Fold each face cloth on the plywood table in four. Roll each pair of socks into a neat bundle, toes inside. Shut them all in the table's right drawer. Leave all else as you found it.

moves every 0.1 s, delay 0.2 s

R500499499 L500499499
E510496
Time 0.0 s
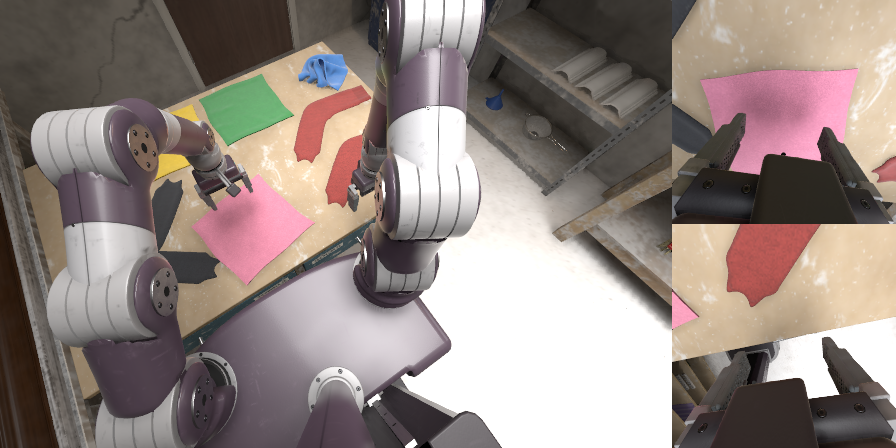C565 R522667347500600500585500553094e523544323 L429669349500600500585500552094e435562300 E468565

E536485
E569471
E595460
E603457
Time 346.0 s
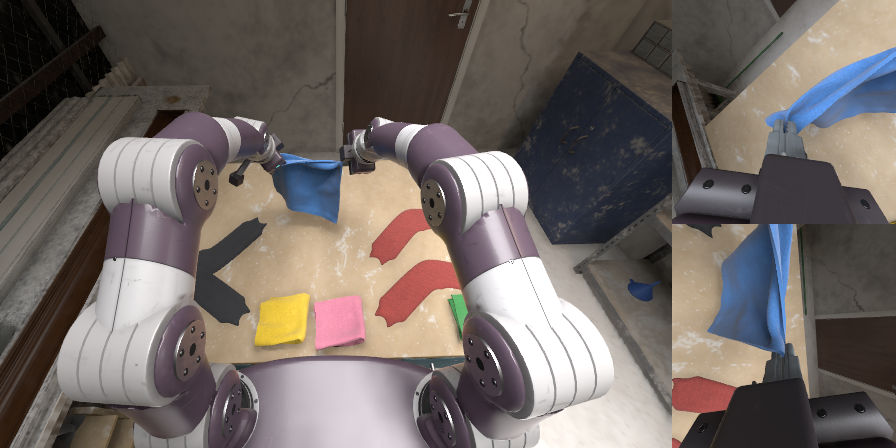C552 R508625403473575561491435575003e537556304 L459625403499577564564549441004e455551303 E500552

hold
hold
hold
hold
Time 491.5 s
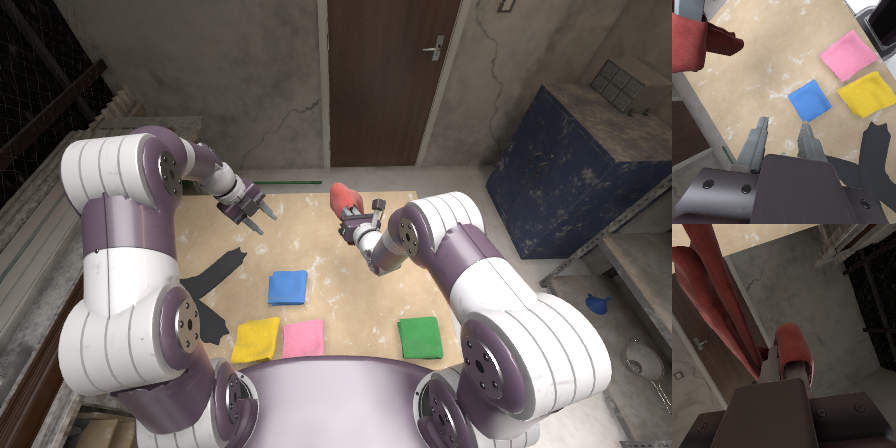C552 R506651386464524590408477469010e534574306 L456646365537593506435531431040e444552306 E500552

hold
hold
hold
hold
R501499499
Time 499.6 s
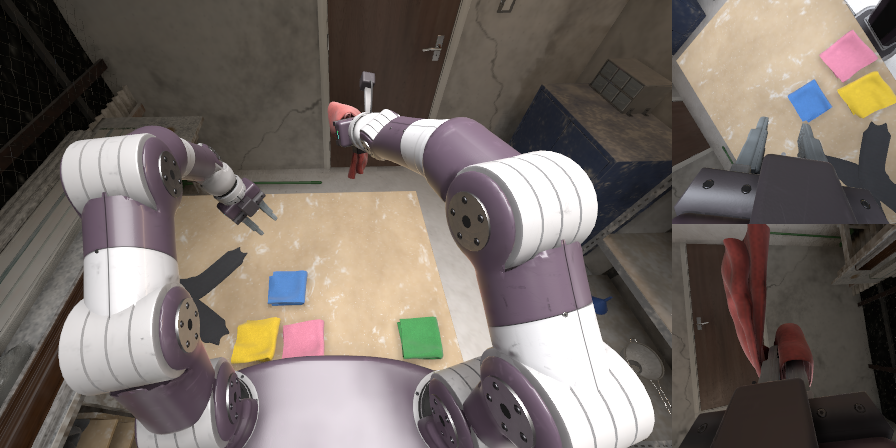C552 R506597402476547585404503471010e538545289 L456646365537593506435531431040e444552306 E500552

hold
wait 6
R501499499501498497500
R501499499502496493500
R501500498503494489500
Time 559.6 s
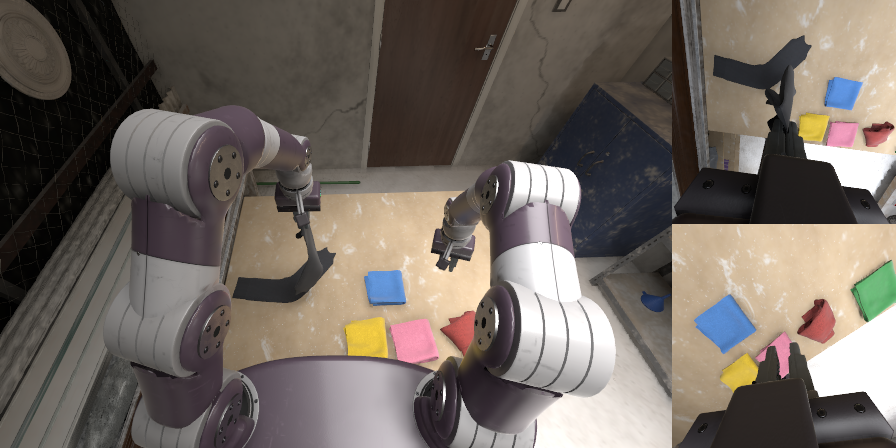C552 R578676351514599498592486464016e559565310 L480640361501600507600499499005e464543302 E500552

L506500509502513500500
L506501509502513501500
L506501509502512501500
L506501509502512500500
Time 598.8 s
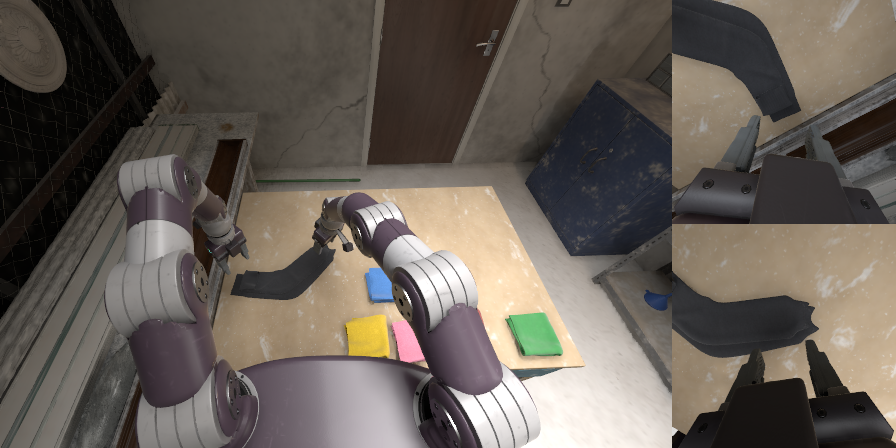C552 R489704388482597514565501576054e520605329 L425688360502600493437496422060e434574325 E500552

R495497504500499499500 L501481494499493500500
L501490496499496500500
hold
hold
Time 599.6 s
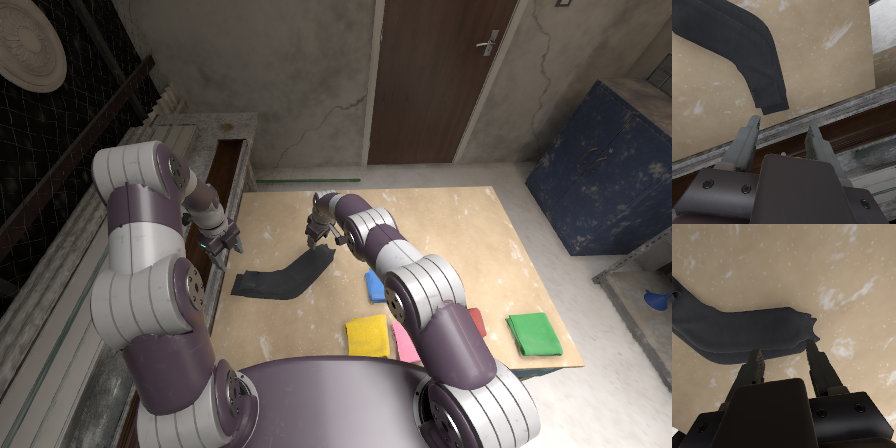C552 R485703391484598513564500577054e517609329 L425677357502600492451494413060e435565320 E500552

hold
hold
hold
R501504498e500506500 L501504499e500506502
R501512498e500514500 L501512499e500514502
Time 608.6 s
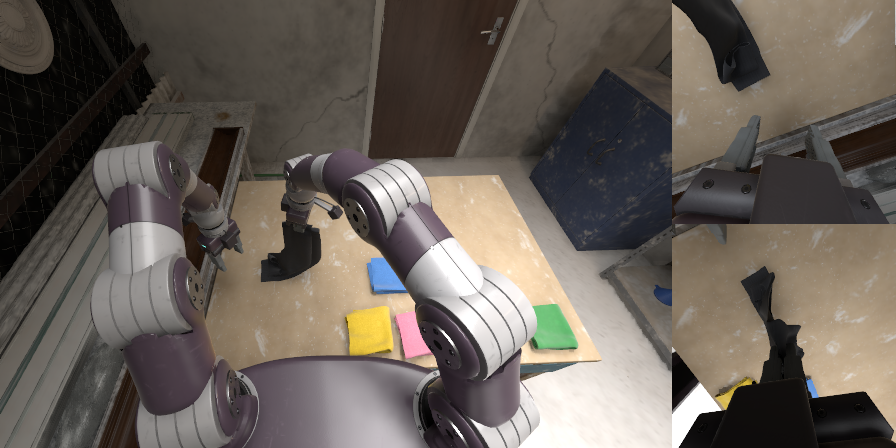C552 R477654370487598515518487598007e517564309 L425677357502600492451494413060e436565320 E500552

R503498499
hold
R501499499500499500500
hold
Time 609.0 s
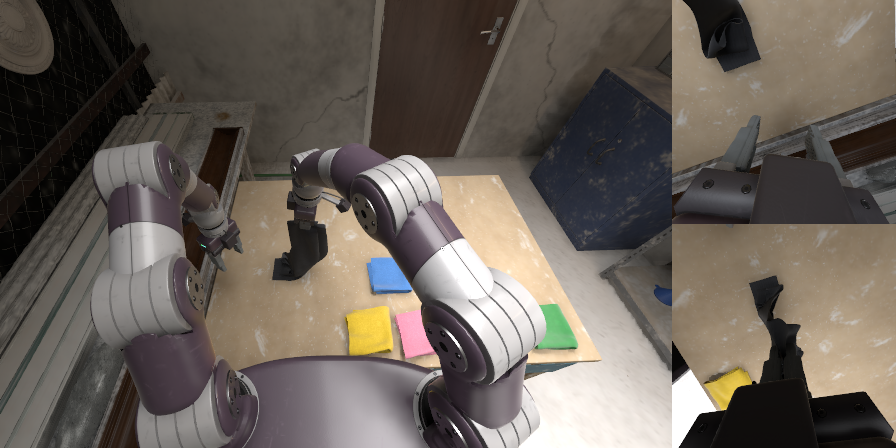C552 R480652370487598515509486599007e518562308 L425677357502600492451494413060e435565321 E500552

R501499499500500500500
hold
hold
hold
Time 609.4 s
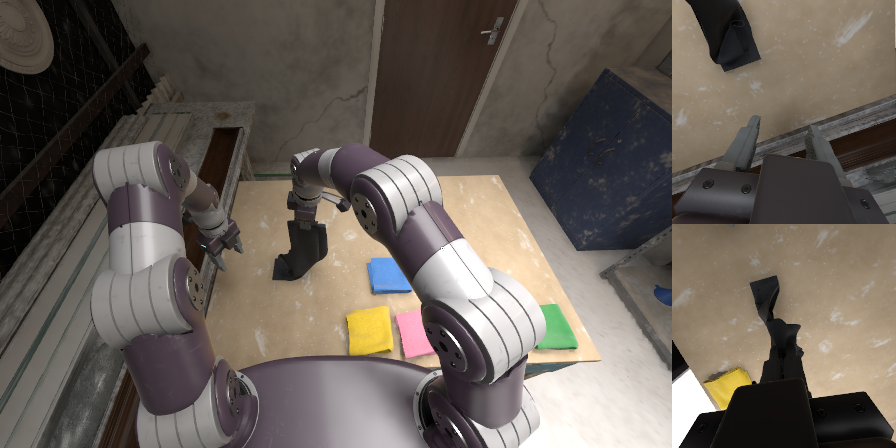C552 R480652370487598515509487599007e518562308 L425677357502600492451494413060e435565320 E500552

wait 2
R501495499 L501496499
R501489499e501493499 L501489499e500491501
R502482498e500486500 L501482499e500484502
R502476498e500480500 L501476499e500479501
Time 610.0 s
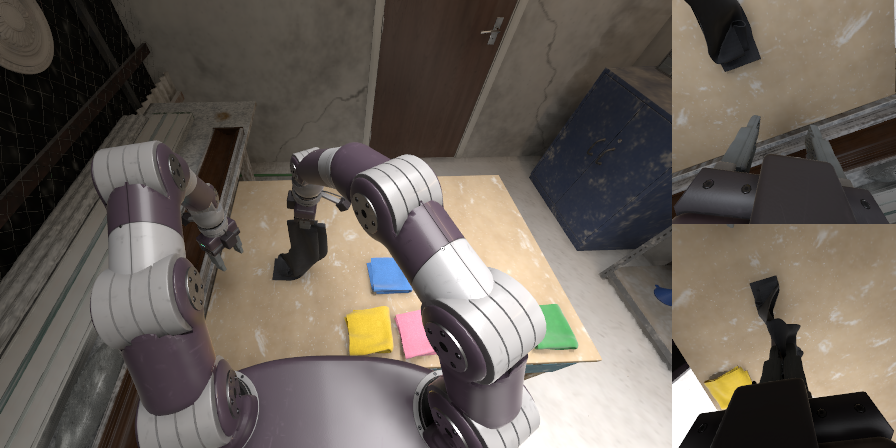C552 R480651370487598515509487599007e518562308 L425676357502600492451494413060e436565320 E500552

R501474498e500479500 L501473498e501477499
R501476499e500479501 L501475498e501479500
R501479499e500481501 L501480499e500482501
R501480499e500482501 L501480500e500483501
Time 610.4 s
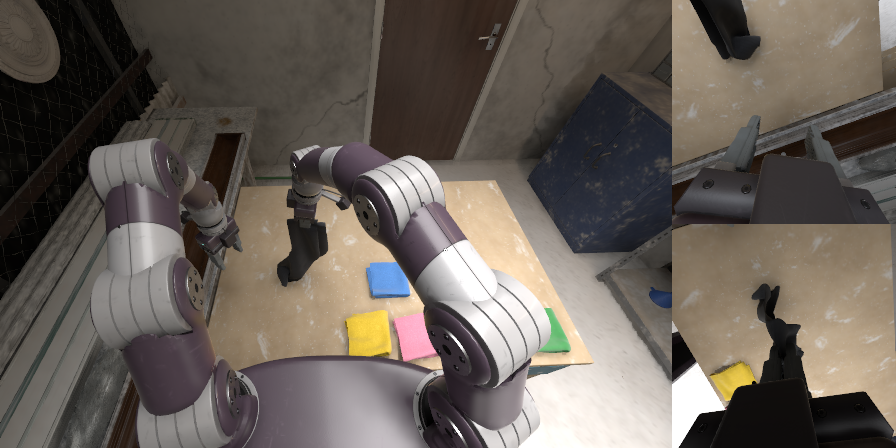C552 R480650370487598515509486599007e519563308 L425675357502600492451494413060e436565320 E500552

R501481499e500483501 L501481499e500483501
R501482499e500483501 L501482498e500483501
R501480499e500482501 L501480498e500482501
R501480499e500482501 L501480499e500482501
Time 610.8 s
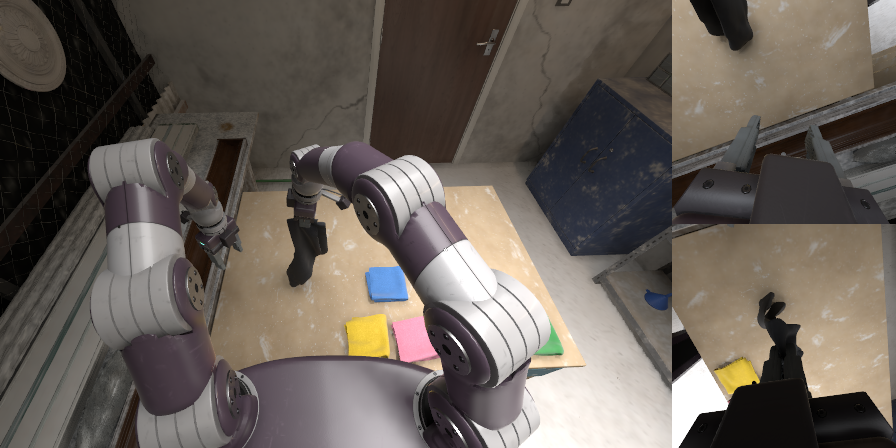C552 R480650370487598514509487599007e519563307 L425675357502600492451494413060e436565320 E500552

R501480499e500481501 L501480499e500482501
R502482499e499482501 L501482499e500484502
R502487499e499485502 L501486499e500486504
R501494498
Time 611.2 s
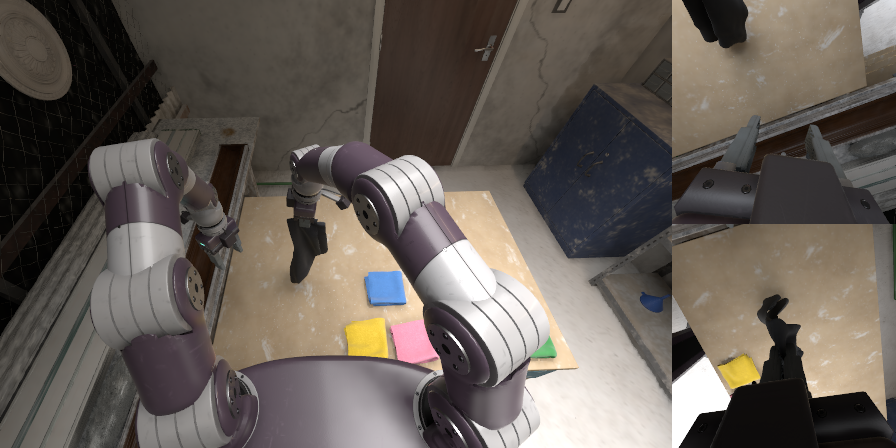C552 R480650370487598515509486599007e519563308 L425675357502600492451494413060e436565320 E500552

hold
hold
hold
hold
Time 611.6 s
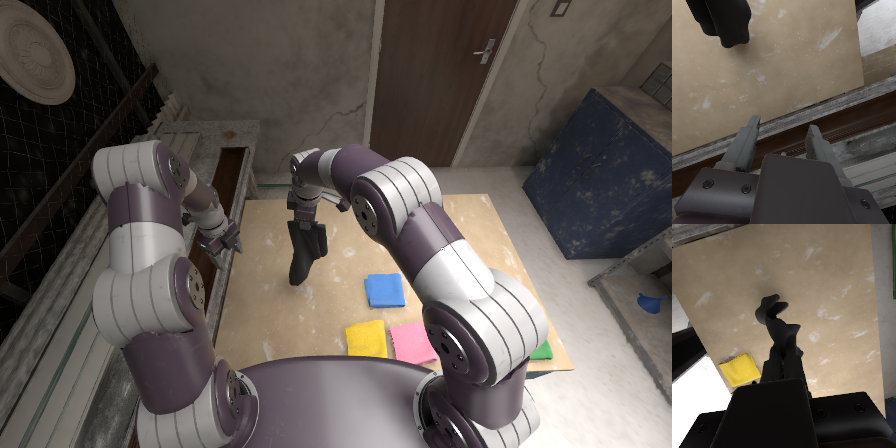C552 R480652370487598514509487599007e518563308 L425677357502600492451494413060e435565321 E500552

hold
hold
hold
hold
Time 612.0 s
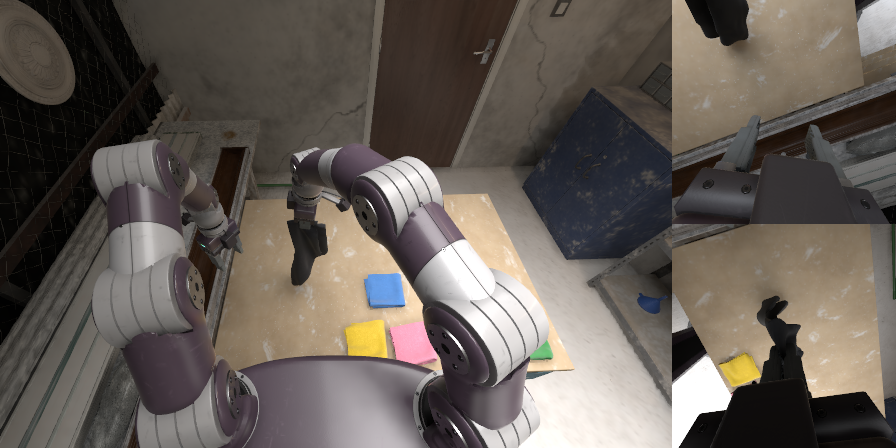C552 R480652370487598515509487599007e518563308 L425677357502600492451494413060e435565320 E500552

hold
hold
hold
hold
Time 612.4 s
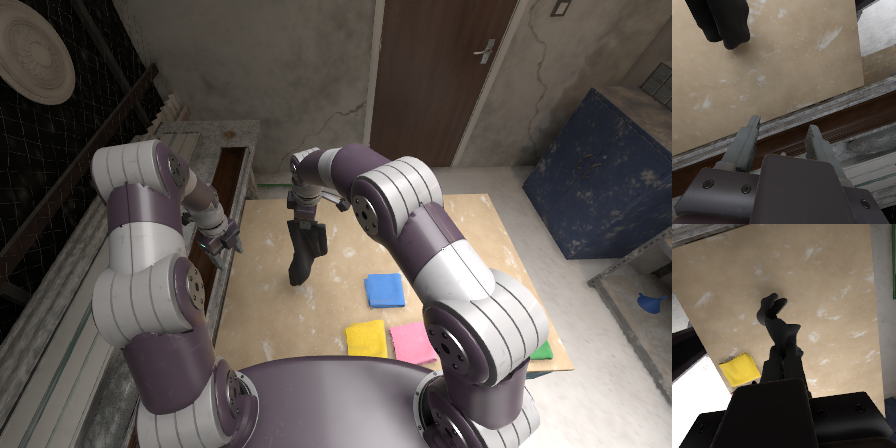C552 R480652370487598515509487599007e518563308 L425677357502600492451494413060e435565320 E500552

hold
hold
hold
hold
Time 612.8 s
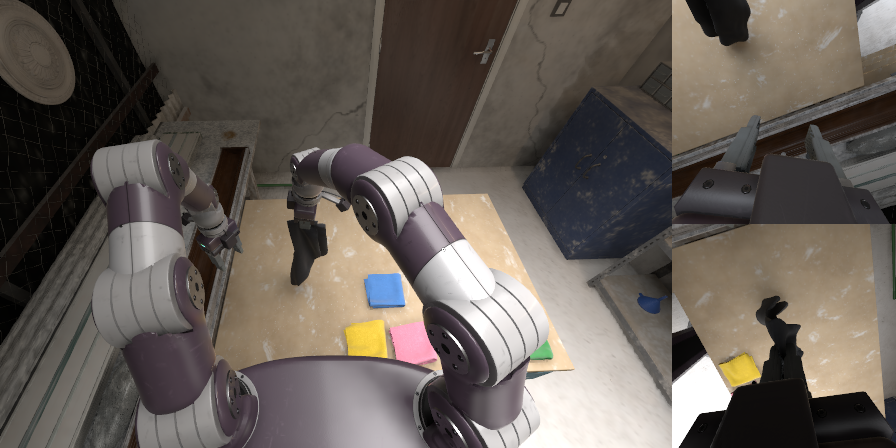C552 R480652370487598515509487599007e518563308 L425677357502600492451494413060e435565320 E500552

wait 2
R504499500500497500500
R506499501501493499500
R508498501501490499500
R510498502501487498500
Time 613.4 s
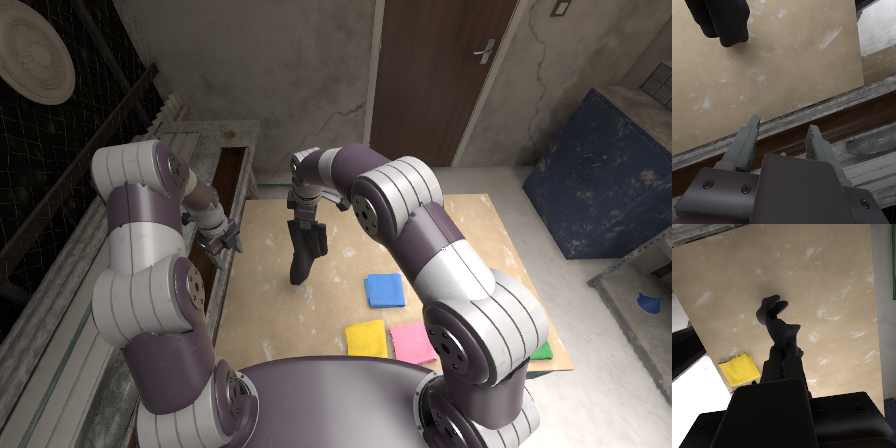C552 R480652370487598514507487599007e519563308 L425677357502600492451494413060e435565320 E500552

R512499502501486498500
R512499503501485498500
R511499503501485498500
R511499503501486498500
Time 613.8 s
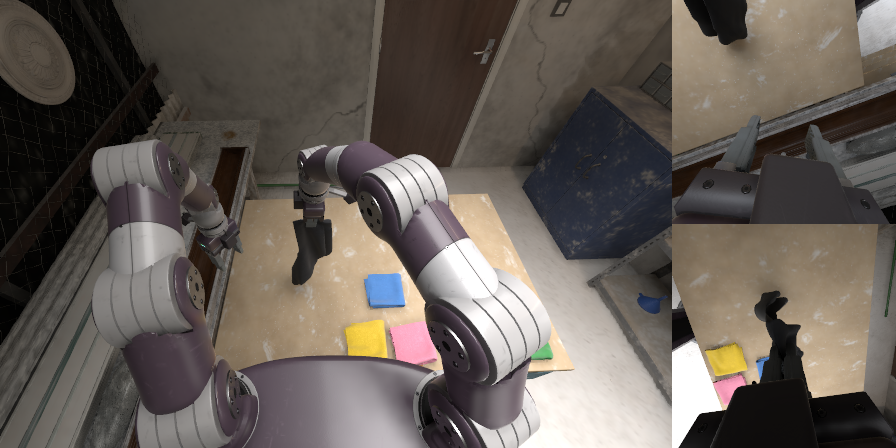C552 R484652371487598513489485598007e521562309 L425677357502600492451494413060e435565320 E500552

R512499503500486498500
R512498503500486498500
R512498504501486498500
R512499504501486498500
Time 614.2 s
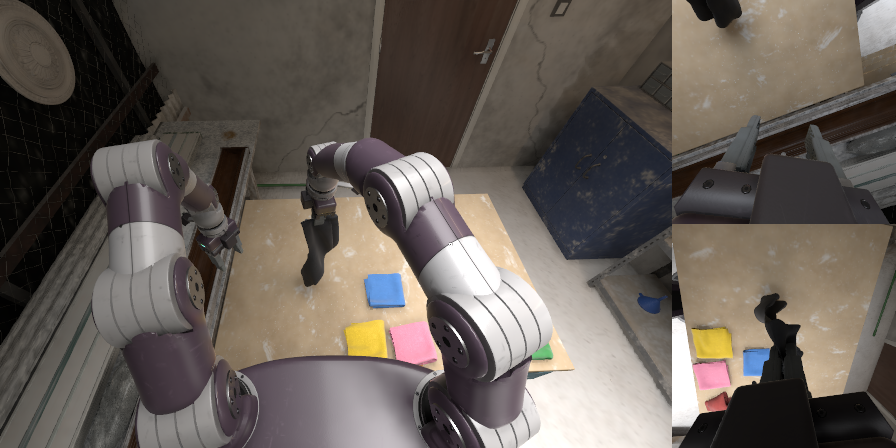C552 R489652373488599511467485593007e523563311 L425677357502600492451494413060e435565320 E500552

R511499503501485499500
R511499504501485499500
R512499504501486498500
R512500504500486498500
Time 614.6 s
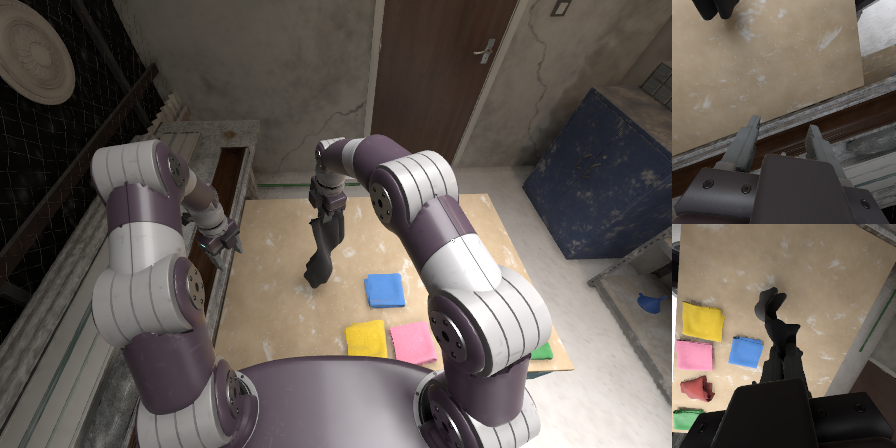C552 R493651375488599510447486584007e525563312 L425677357502600492451494413060e435565320 E500552

R512499504500486499500e504500508 Le500501500
R512499505501486499500e504500508
R512500505501485498500e505503507
R512499504501485498500e504503507
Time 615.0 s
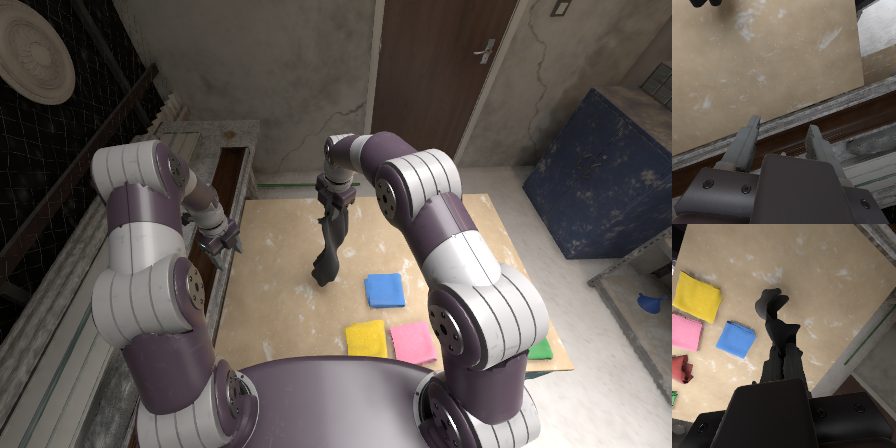C552 R498652378489599507430487570007e527564314 L425677357502600492451494413060e435565320 E500552

R512499504500486498500
R511499505500487499500
R509500504500489499500
R507500503501492499500
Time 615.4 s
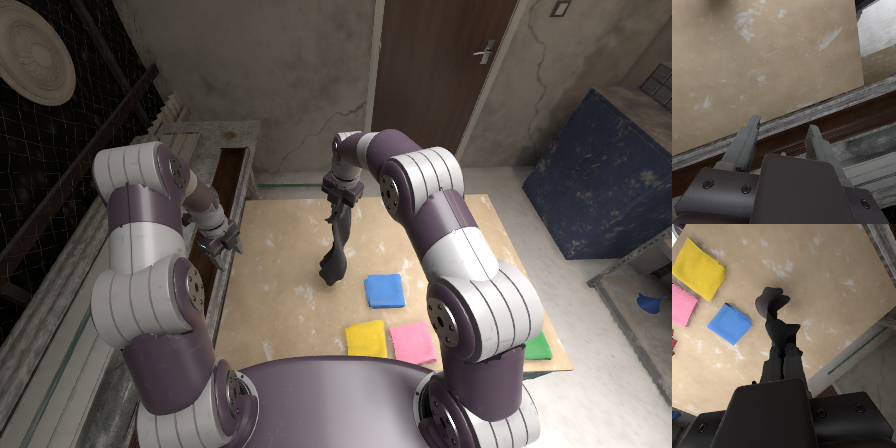C552 R503653380490599505416489553007e528565317 L425678357502600492451494413060e435565320 E500552

R504499501501496499500
hold
hold
R501499498
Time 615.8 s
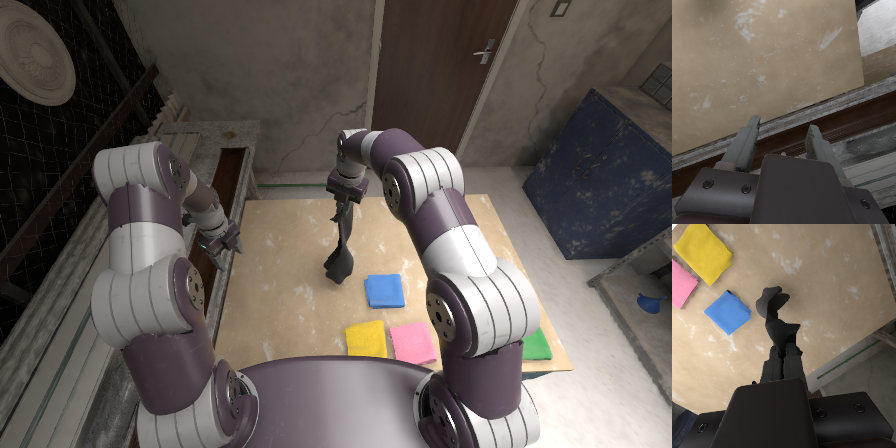C552 R506653382491599505410490542007e529566318 L425678357502600492451494413060e435565320 E500552

R501499498500499501500
hold
R501499499500500500500
hold
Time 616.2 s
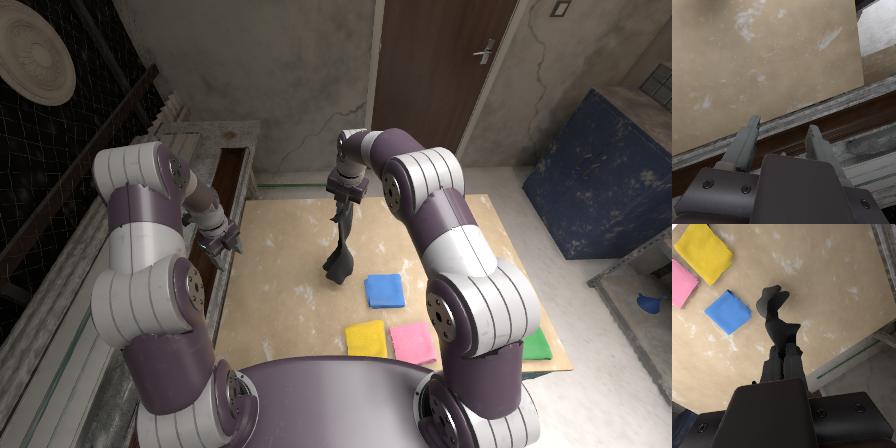C552 R506653382491599505410490541007e529566318 L425678357502600492451494413060e435565320 E500552

hold
hold
hold
hold
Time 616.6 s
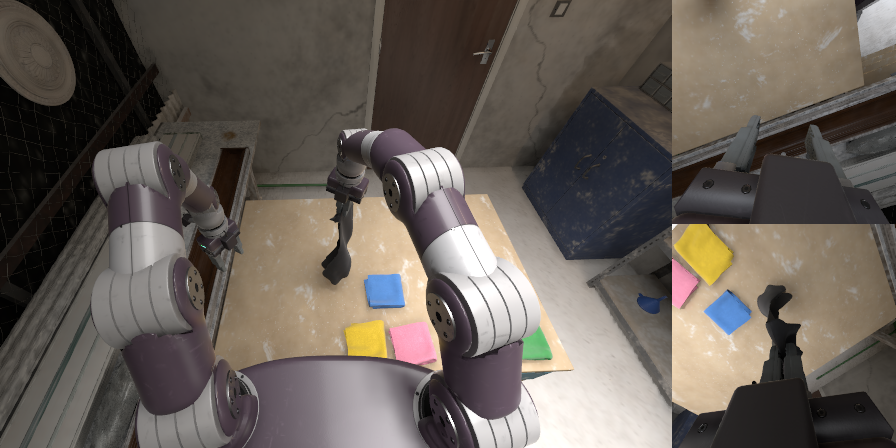C552 R505653382491599504410490541007e529566318 L425678357502600492451494413060e435565320 E500552

hold
hold
hold
hold
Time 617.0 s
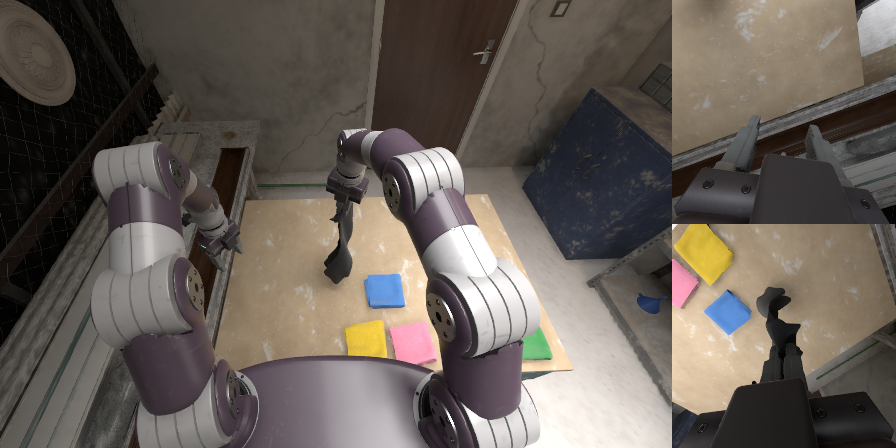C552 R505653382491599504410490541007e529566318 L425678357502600492451494413060e435565320 E500552

hold
hold
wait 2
L502500500500501501500
L504503503503502501500
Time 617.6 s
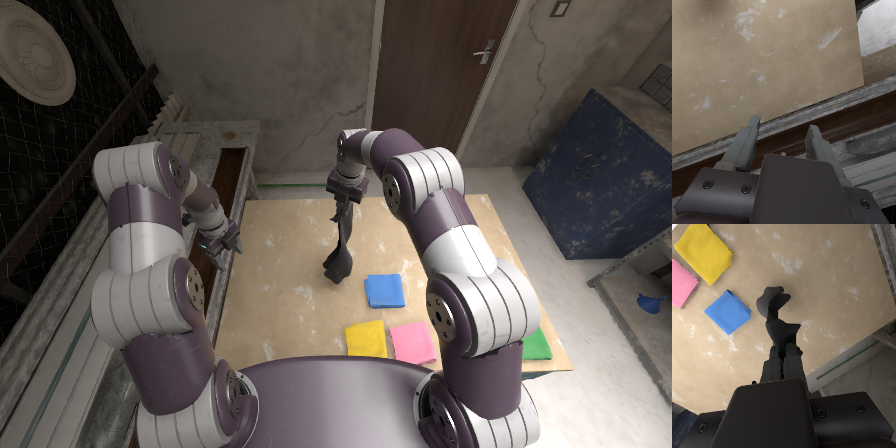C552 R505653382491599504410490541007e529566318 L425678357502600492451494413060e435565320 E500552

L507506508506505502500
L510510513509508502500
L514513518513510503500
L519514521516512504500
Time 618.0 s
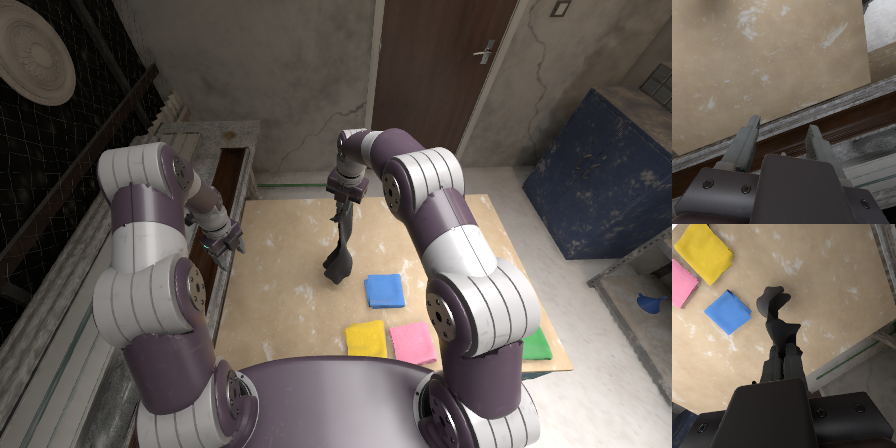C552 R506653382491599504410490541007e529566318 L426679359500600496447496415060e437566321 E500552

Re500500501 L524513524519515505500e517510501
Re500499502 L529512525522517505500e518512499
Re500499502 L535508525524518505500e520513499
Re500499502 L540503522526519505500e522513499
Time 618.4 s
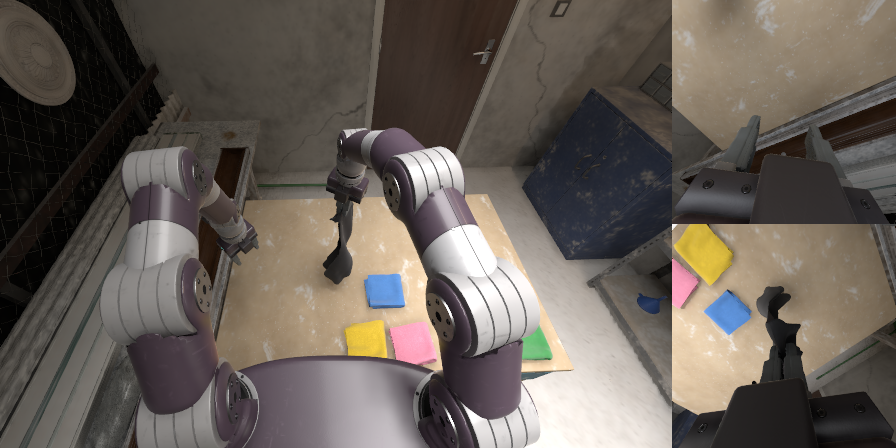C552 R505652382491599505410490541007e529566318 L434685369496598518432511427060e442569322 E500552

Re500500502 L545498518528520505500e523514498
L549492513529521505500
L551486506530521504500
L550481498530520503500
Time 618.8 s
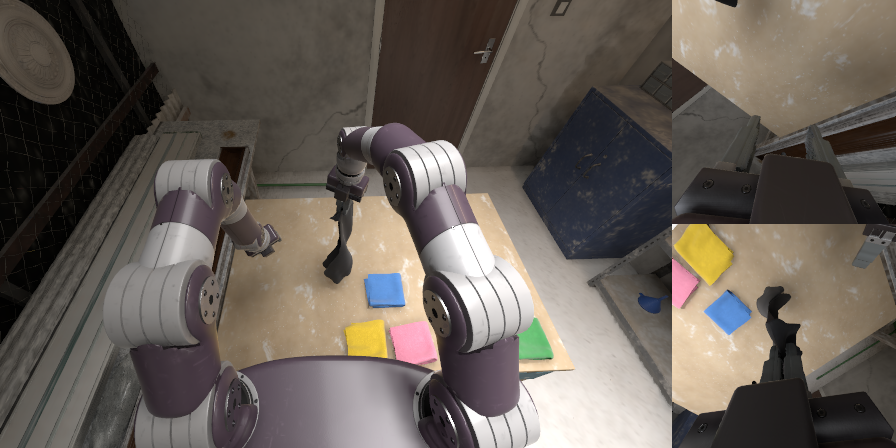C552 R505651382491599504410490541007e529564319 L450687379499585553414527456060e451574322 E500552

L548476490529518503500
L546472483529517502500
L541469478528515501500
L535469473526514500500
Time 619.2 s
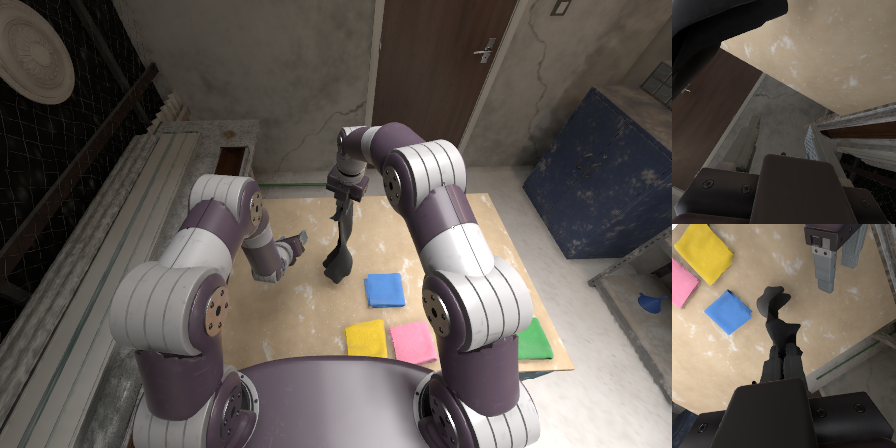C552 R505651382491599504410490541007e529564319 L472680379515555582405532496060e461579320 E500552

L529470471523512499500
L523472471521509499500
L518475473518507499500
L513479476515506499500
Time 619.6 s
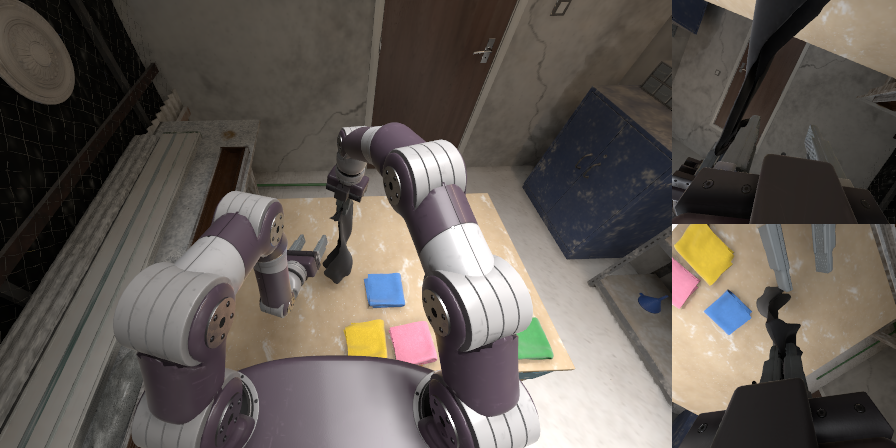C552 R505651382491599504410490541007e529564319 L487667368533523592407527526060e468585316 E500552

L509484482511505499500
L505490488507503499500
L502495494
hold
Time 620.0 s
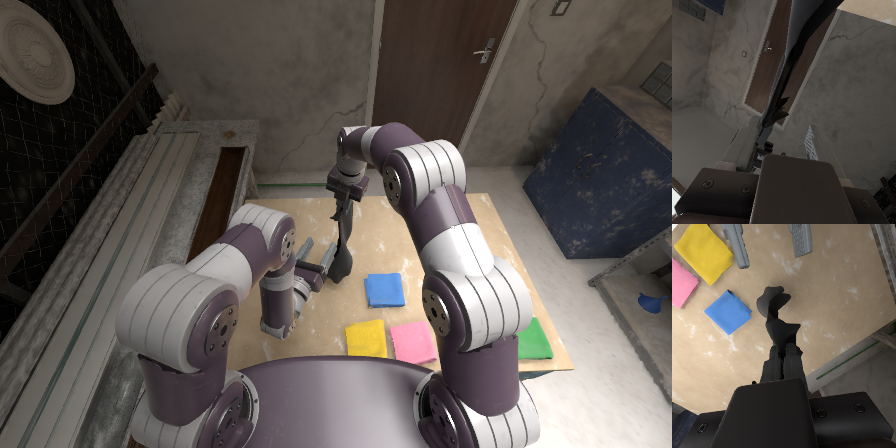C552 R505651382491599504410490541007e529564319 L493658359541503591410521539060e472589313 E500552

hold
R500499497 L502499503500500499516
R499499496 L504499508
R498499494 L507499512
